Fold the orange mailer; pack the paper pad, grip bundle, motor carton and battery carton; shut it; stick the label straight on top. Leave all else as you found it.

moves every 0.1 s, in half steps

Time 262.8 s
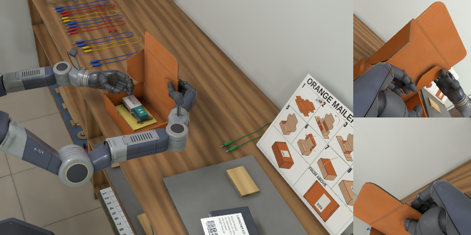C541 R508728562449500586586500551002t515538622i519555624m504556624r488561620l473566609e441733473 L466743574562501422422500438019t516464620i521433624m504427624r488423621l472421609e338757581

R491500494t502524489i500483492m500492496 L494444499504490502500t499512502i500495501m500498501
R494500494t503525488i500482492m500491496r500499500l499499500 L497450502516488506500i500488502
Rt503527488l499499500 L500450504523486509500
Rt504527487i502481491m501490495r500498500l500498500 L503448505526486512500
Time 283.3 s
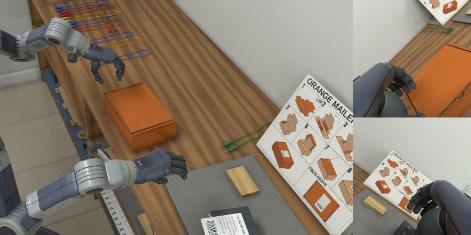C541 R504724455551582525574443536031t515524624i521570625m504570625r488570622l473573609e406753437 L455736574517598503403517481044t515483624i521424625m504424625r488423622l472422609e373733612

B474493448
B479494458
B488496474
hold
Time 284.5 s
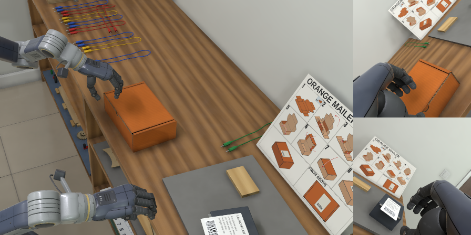C541 R488724430554582518578443526031t515524624i521570625m504570625r488570622l473573609e389753424 L455735554518598501402518494044t515483624i521424625m504424625r488423622l472422609e379732603

hold
R527522504503508486500t500499500i500501500m500501500r500501500l500501500
R557544511507514474500
R570554519508516471500i500501500
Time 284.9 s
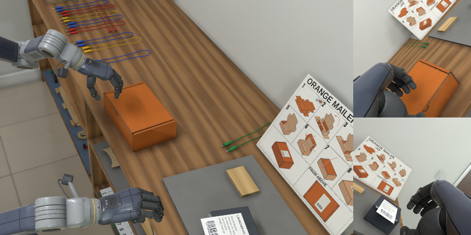C541 R495729431562576518573435521032t515523624i521570625m504570625r488571622l473573609e387755429 L455735553518598501402518494044t515483624i521424625m504424625r488423622l472422609e379733603

R573550522506516472500
R577544531504512483500
R575534539
R550518530501502497500
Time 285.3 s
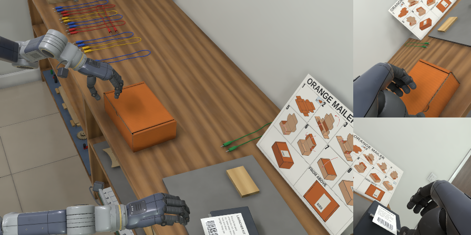C541 R512738437572568514566426513032t515523624i521571625m504571625r488571622l473573609e389756433 L455735554518598501402518494044t515483624i521424625m504424625r488423622l472422609e379732603

hold
hold
hold
hold
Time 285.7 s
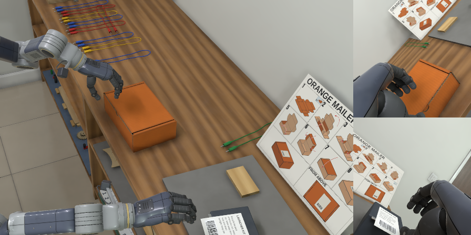C541 R514739439573567514566426513032t515523624i521571625m504571625r488571622l473573609e390755433 L455735554518598501402518494044t515483624i521424625m504424625r488423622l472422609e379733603

hold
hold
R500498500
hold
hold
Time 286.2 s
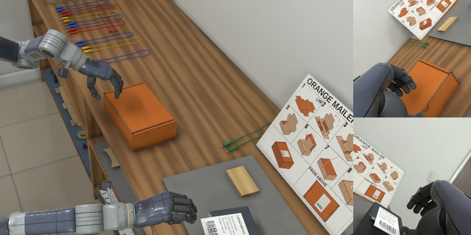C541 R515739439573567514566426513032t515523624i521571625m504571625r488571622l473573609e390755433 L455735554518598501402518494044t515483624i521424625m504424625r488423622l472422609e379733603

R497500499
hold
R501508502501498494500
R505522504502498484500
R507534503503500479500
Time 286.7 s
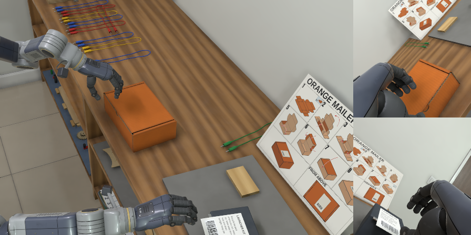C541 R516742439577561516560421513032t515523624i521571625m504571625r488571622l473573609e389756433 L455735554518598501402518494044t515483624i521424625m504424625r488423622l472422609e379733603

R507538500506500480500
R507538500504500481500e496506524
R509534499503500479500e506506539
R509536503505500478500e512504540
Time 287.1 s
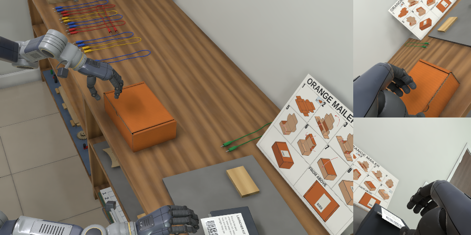C541 R518750439586549518548413510032t515523624i521571625m504571625r488571622l473573609e388757438 L455735554518598501402518494044t515483624i521424625m504424625r488423622l472422609e379732603

R514536503505500478500
R518534503503502479500
R523520502502502484500
R527508504
